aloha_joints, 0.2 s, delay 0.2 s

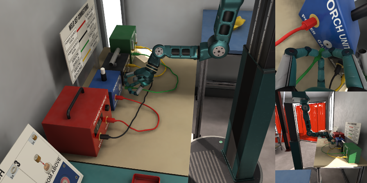R joints 13 -2 91 35 -66 41, 522 -54 53, 72 -23 -66, 5 -92 38, 13, tips 0 -17 136, 9 5 135, -15 9 136. Torso joints 835. Base. Camera 543 1099 943, -5 -78 -62, -99 10 -5
[0.234, -0.027, 1.596, 0.615, -1.153, 0.717, 0.09, 0.000, -0.017, 0.136, 0.009, 0.005, 0.135, -0.015, 0.009, 0.136, 0.835, 0.000, 0.000, 0.000]

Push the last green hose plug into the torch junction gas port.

[0.206, -0.054, 1.582, 0.622, -1.011, 0.701, 0.00, 0.000, -0.009, 0.130, 0.009, 0.004, 0.135, -0.010, 0.001, 0.131, 0.835, 0.000, 0.000, 0.000]
